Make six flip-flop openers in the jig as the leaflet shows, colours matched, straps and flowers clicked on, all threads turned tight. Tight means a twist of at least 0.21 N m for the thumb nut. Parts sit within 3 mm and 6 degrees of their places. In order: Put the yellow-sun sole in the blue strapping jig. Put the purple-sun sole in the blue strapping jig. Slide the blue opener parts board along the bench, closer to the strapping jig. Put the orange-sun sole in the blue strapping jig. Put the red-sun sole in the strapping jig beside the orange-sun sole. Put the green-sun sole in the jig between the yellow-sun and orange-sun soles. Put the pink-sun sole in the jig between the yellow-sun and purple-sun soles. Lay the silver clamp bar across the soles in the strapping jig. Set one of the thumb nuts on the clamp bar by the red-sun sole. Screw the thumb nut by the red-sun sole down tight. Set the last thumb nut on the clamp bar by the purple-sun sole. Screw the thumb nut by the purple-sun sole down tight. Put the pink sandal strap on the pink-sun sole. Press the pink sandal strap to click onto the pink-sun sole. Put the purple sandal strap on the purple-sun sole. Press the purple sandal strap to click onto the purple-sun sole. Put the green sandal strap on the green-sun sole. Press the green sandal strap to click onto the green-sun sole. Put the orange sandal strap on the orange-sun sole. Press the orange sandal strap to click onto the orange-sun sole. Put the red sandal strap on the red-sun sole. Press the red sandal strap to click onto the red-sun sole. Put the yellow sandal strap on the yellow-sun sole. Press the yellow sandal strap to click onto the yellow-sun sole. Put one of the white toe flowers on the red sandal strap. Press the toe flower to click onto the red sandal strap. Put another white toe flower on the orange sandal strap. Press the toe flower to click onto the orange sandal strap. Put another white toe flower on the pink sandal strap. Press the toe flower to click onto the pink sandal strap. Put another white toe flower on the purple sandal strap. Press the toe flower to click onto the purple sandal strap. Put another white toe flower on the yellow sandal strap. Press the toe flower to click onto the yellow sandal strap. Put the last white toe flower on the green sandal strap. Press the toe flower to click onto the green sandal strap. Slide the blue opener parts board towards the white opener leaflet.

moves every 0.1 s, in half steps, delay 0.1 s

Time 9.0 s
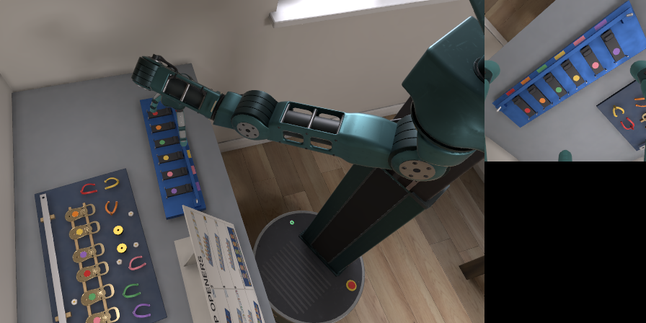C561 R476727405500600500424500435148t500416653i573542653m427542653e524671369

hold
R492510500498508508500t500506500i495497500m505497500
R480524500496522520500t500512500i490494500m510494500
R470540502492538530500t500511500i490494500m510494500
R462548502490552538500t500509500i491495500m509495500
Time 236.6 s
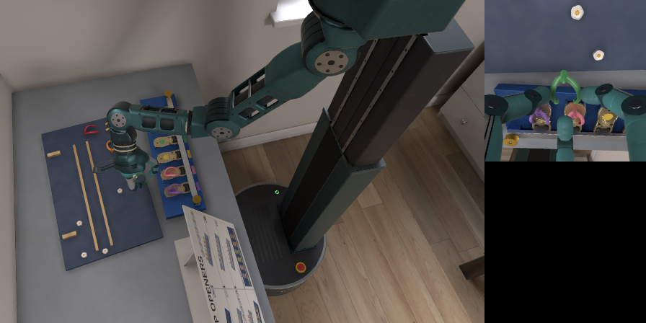C561 R448765378517598506517491598034t500473653i524514652m481511651e507700387

R529504604502504500500
R529508604502506500500
R527514602
R527518596502504498500
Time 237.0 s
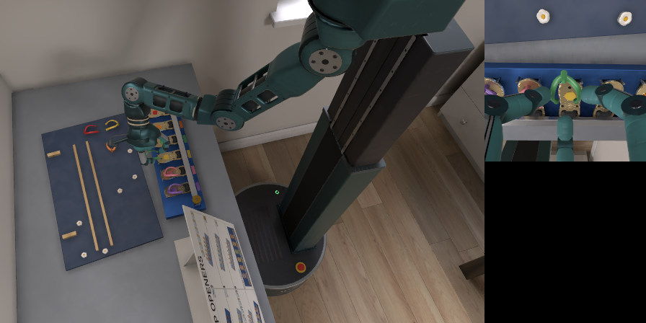C561 R454766400517598506520491597034t500473653i524514652m481511651e511702396

R521524578502504498500
R513528554
R508520528
hold
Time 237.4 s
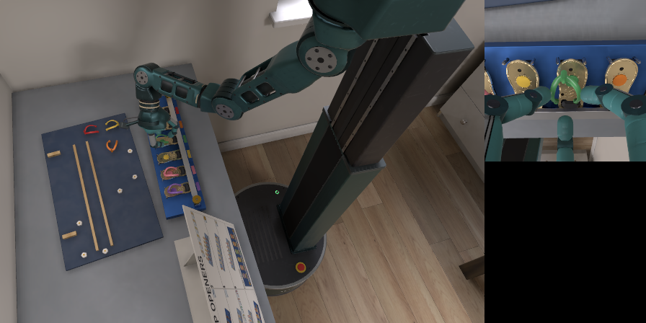C561 R459771417518598506523490597034t500473653i524514652m481511651e512701404

hold
hold
hold
R502506500498506500500
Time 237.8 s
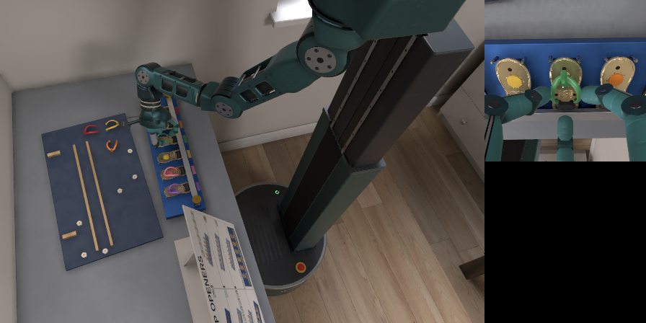C561 R459772418518598506523490597034t500473653i524514652m481511651e512701404

R504512500496508502500
R504516500496506502500
R502514500t500504499i496498499
R500510500t500501500i499499500
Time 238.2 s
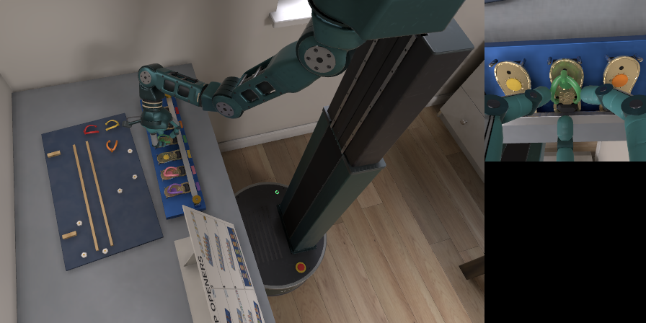C561 R460774418518598504526492596034t500473653i524514652m481511651e512701405

Rt500499500i501500500
Rt500499500m499501500
Rt500498500i501501500m498501500
Rt500497500i502501500m497502500
Rt500496500i503502500m496502500
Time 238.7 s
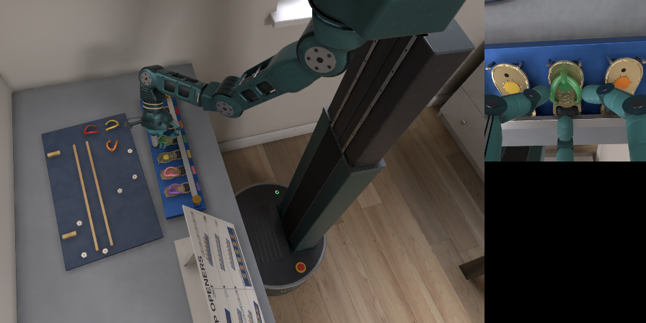C561 R460775418518598503527492596037t500472653i526515653m480511651e512701405

hold
Ri501500500m496502501
Rm496502502
hold
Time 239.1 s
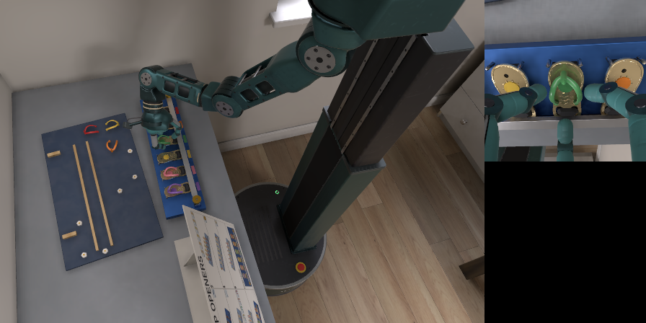C561 R460775418518598503527492596045t500468653i528516653m477514651e512701405

Rm498501501
Rt500501499m498501500
hold
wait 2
R500488500
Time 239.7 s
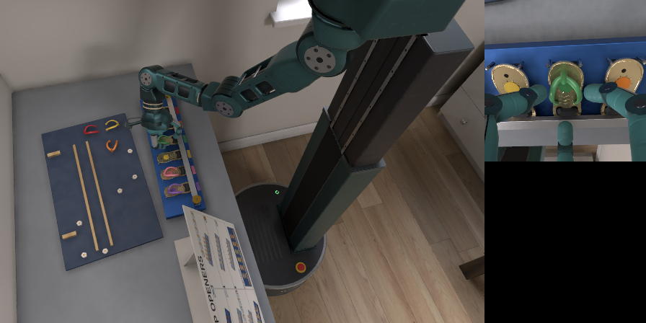C561 R460775418518598503527492596047t500469652i528516653m472516652e512701405

R498478500t500502500i497498500m502499500
R486480498502496498500t500508500i492496500m507496500
R476490494502492498500t500511500i489494500m510494500
R480496496502494498500t500511500i489494499m510494500
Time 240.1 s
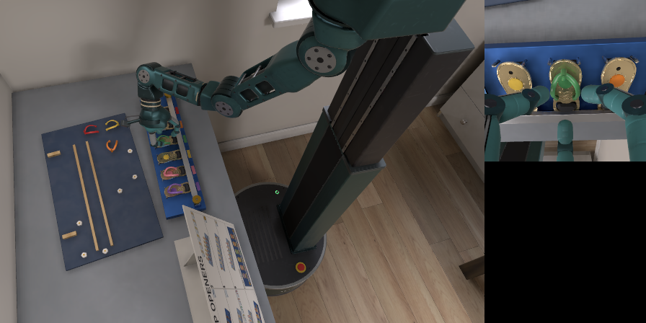C561 R458772418518598505525491596038t500474652i524514653m476514652e511700405

Rt500511500i489493499m510494500
Rt500506500i495497499m506497499
Rt500505497i492495496m508495496
Rt500501500i499499500m502499500
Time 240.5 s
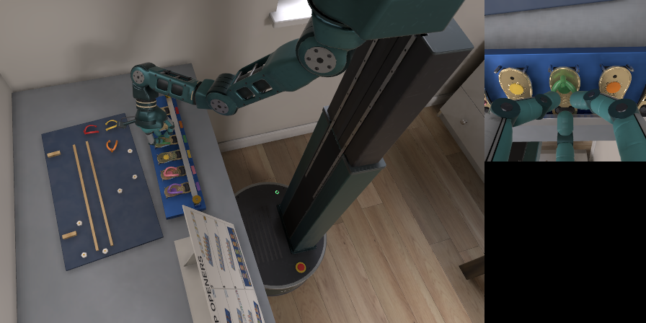C561 R456772417519598506523490597014t500485652i513507652m486508652e508698405

Rt500503501i498499501m502499501
Rt500501502
Rt500504501i497498501m503498501
Rt500505500i496498500m504498500
